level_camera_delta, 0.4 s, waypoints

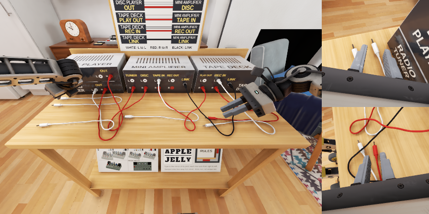R 238 298 317, -74 67 7, 10 0 100, 20. L -437 303 437, -67 67 33, 45 1 89, 34. Base. Head -1 41. Camera 343, 0 66 75, 100 0 0

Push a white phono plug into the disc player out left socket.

R478507502 L488523502500515500500 B500500500 E501499
